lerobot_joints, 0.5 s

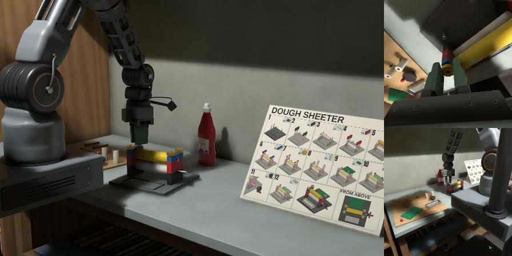R joints -5 26 124 0 30 -155, 428 34 114, 0 0 -100, -35 -94 0, 20. Torso joints 450. Base. Camera -605 -1067 483, 74 64 -22, 66 -75 0
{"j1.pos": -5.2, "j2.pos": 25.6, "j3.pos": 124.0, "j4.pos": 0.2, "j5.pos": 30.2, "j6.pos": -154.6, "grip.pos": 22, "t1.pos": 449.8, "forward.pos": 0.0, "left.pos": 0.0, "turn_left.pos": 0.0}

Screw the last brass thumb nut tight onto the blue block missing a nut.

{"j1.pos": -5.3, "j2.pos": 26.1, "j3.pos": 124.0, "j4.pos": 0.1, "j5.pos": 29.7, "j6.pos": -137.9, "grip.pos": 15, "t1.pos": 449.8, "forward.pos": -0.1, "left.pos": 0.0, "turn_left.pos": 0.0}
